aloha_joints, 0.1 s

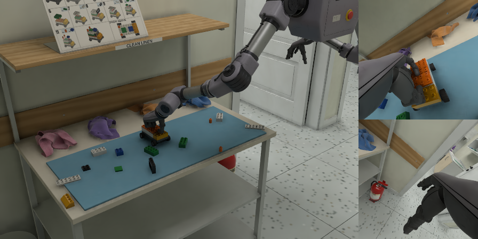R joints -26 19 140 9 -75 14, 330 -310 237, 0 0 -100, 100 0 0, 96, tips 15 -12 123, 26 105 124, 5 106 125, -16 106 122, -40 102 103. L joints -10 45 71 66 -25 -16, 395 607 65, 12 -7 -99, -98 -18 -10, 15, tips 15 -25 108, 23 -66 109, 5 -45 62, -12 -42 56, -28 -40 51. Torso joints 603. Base. Camera -988 1499 935, 72 -54 -44, -60 -80 -1
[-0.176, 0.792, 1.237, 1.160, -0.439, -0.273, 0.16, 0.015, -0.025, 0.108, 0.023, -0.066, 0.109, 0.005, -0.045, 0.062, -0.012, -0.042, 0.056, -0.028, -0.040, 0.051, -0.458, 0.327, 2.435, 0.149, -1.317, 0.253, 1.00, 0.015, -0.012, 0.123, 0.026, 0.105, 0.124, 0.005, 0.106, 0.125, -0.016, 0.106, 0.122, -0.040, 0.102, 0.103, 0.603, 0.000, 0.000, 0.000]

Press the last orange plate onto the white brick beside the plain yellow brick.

[-0.174, 0.794, 1.233, 1.163, -0.442, -0.275, 0.14, 0.014, -0.025, 0.108, 0.023, -0.065, 0.109, 0.005, -0.045, 0.062, -0.012, -0.042, 0.057, -0.028, -0.040, 0.051, -0.458, 0.326, 2.437, 0.149, -1.319, 0.252, 1.00, 0.015, -0.012, 0.123, 0.026, 0.105, 0.124, 0.005, 0.106, 0.125, -0.016, 0.106, 0.122, -0.040, 0.102, 0.103, 0.602, 0.000, 0.000, 0.000]
